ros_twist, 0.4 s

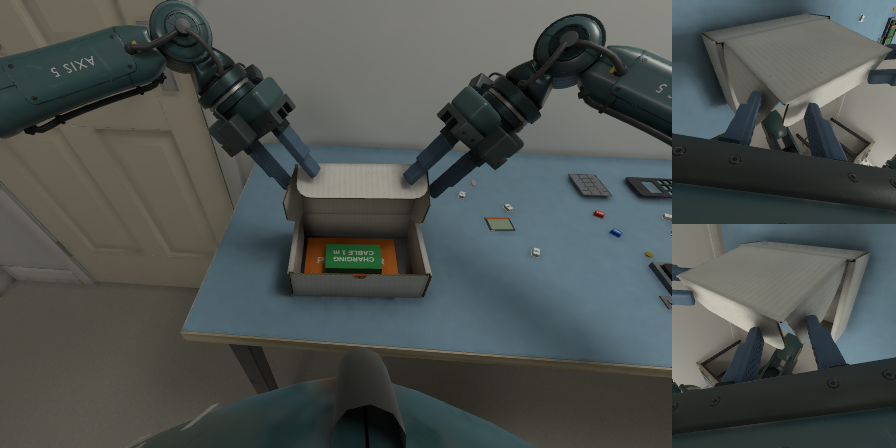R 475 -96 179, -15 61 -78, 27 -73 -62, 47. L 473 88 184, -13 -60 -79, -23 -76 61, 47. Base. Head 4 46. Camera 109 6 461, 69 5 -72, 7 -100 0

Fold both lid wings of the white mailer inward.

right_twist: {linear: {x: -0.086, y: -0.006, z: -0.053}, angular: {x: -0.03, y: -0.34, z: 0.50}}
right_gripper: {position: 0.050}
left_twist: {linear: {x: -0.087, y: 0.003, z: -0.052}, angular: {x: 0.04, y: -0.35, z: -0.53}}
left_gripper: {position: 0.052}
cmd_vel: {linear: {x: 0.000, y: 0.000}, angular: {z: 0.000}}
head: {pan: 0.00, tilt: 0.00}
